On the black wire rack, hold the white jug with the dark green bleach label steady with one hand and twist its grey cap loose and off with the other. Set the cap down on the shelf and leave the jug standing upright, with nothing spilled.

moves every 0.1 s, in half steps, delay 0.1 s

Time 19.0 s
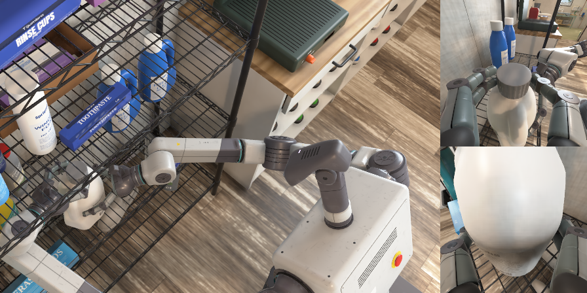C559 R448854409408532477476500597111t500434646i512563647m488562647e592846448 L445822407540527587591500458054t500536646i512465647m488465647e498840312

L506496500500484500500t500495499i500504499m500504499
Rt500527503i500472502m500471501 L507496498500474500500t500484496i500512497m500513497
L509496496500462500500t500473492i500519495m500521495
L509496496500452500500t500471491i500522494m500523494
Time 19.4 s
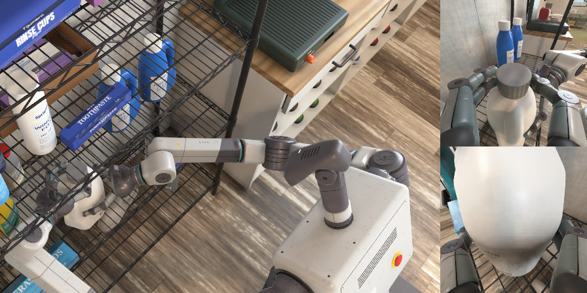C559 R448854409408532477476500597111t500434646i512563647m488562647e592846448 L445822407527527592596500472051t500534645i512467646m488466646e500844307

L509496496500446500500t500471491i500523494m500524494e535536437
L509496498500444500500
L509496498500446500500
L511496499500446500500
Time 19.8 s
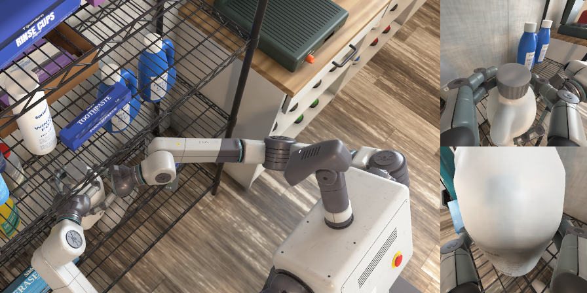C559 R448854409408532477476500597111t500434646i512563647m488562647e592846448 L446822407489528595599500511050t500533645i512467646m488466646e508851292

L510498501500446500500e508486459
L510498501500448500500e502488478
L512498503500448500500e499502504
L510498503500448500500
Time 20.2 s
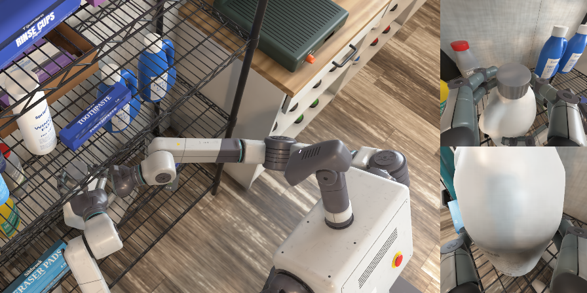C559 R448854409408532477475500597111t500434646i512563647m488562647e592846448 L447822407454527584588501548050t500533645i512467646m488466646e510849282

L507498504501452498500
L505496504501460498500
L506496502498476499500
L504496499
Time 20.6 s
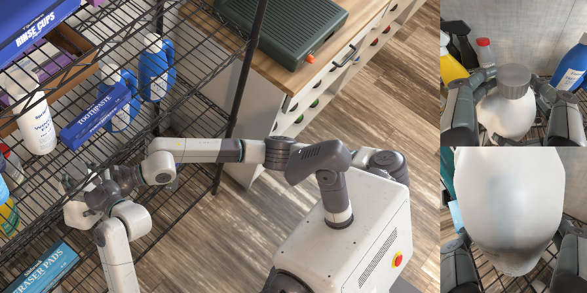C559 R448854409408532477475500597111t500434646i512563647m488562647e592846448 L447822407430527566569500573050t500533645i512467646m488466646e510853289

hold
L502496499501500498500
hold
hold
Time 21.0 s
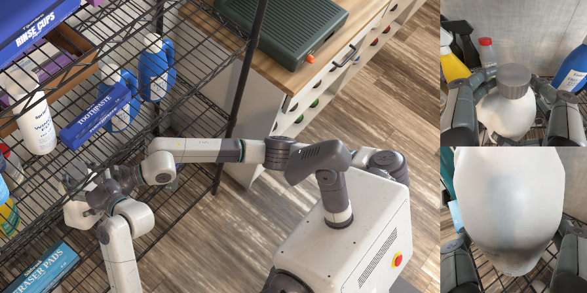C559 R448854409408532477475500597111t500434646i512562647m488562647e592846448 L447822407429527565568500574050t500533645i512467646m488466646e510853290

L502496499t500478494i500517496m500518496
L501496498500502500500t500493499i500506499m500506499
L501496498500504500500t500501500i500499500m500499500
L501496498500508500500t500501500
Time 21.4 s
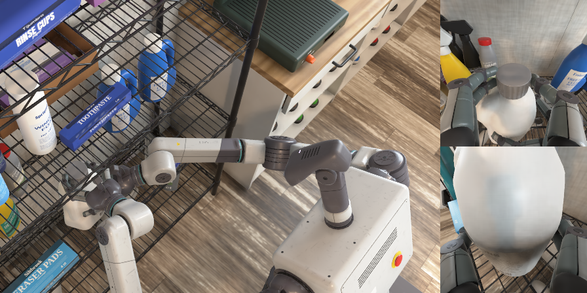C559 R448854409408532477475500597111t500434646i512562647m488562647e592846448 L447822407430527566568500573052t500535645i512466646m488466646e510853290

L501498498498520499500t500501500i500498500m500498500
L499498498498532499500t500501500i500498500m500498500e499480468
L497498497500546500500t500505500i500495500m500495500e506496481
L497498497500556500500t500505500m500496500e508512502
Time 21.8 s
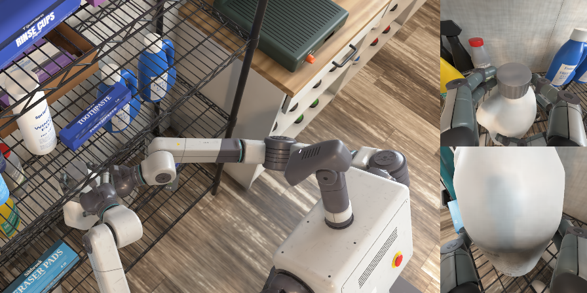C559 R448854409408532477476500597111t500434646i512562647m488562647e592846448 L447822407442528577580501560056t500537645i512464646m488464646e510850285

L493498496500562500500e500512521
L493494496502562501500e490508543
L494494498502566501500e481506565
L496496501502566501500e473498588
